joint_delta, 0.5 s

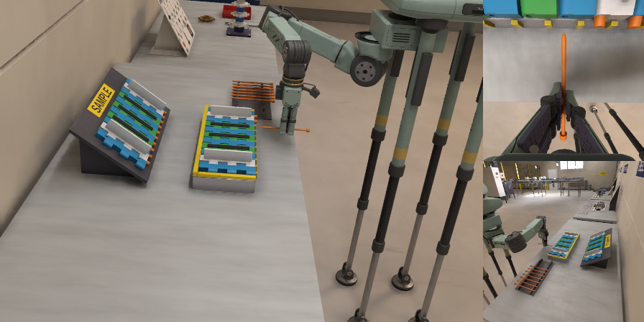R joints 26 106 -80 127 -71 88 -78, 511 239 48, 0 0 -100, -1 -100 0, 4. Torso joints 618. Base. Camera 717 1834 769, -4 -88 -47, -100 1 7

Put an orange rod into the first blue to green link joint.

R505494493471496507470496 B500500500
